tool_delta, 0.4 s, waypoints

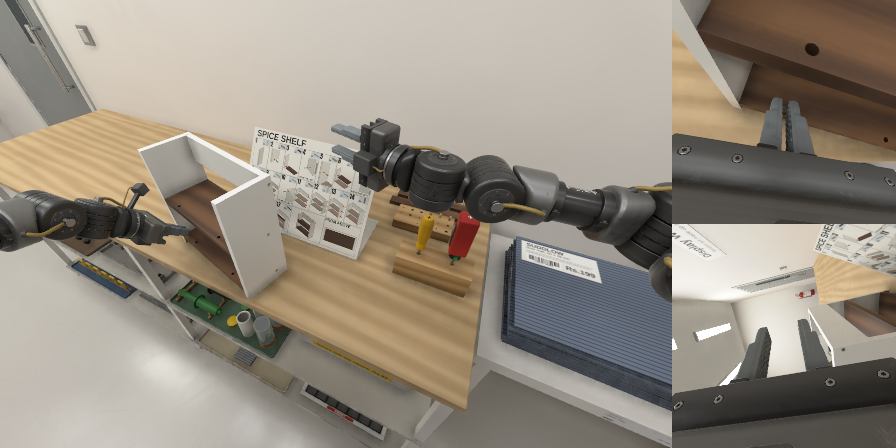R 6 243 511, -70 2 71, 1 100 -1, 32. L -422 532 561, 40 71 58, 82 0 -57, 6. Base. Head -1 42. Camera 629, 0 67 74, 100 0 0

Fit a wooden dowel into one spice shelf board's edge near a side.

R499499500500500500500 L510502516500500500494 B500500501
